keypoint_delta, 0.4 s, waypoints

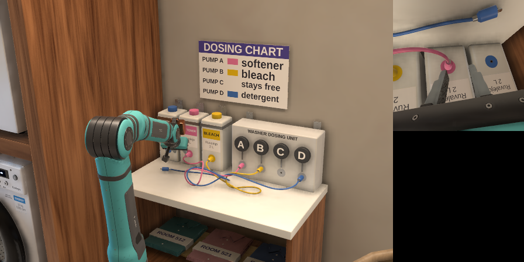R -95 763 1931, 18 64 74, -97 0 23, 37. Camera 859, -1 33 94, 100 3 0

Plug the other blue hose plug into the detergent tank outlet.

R513497489426503523425503475
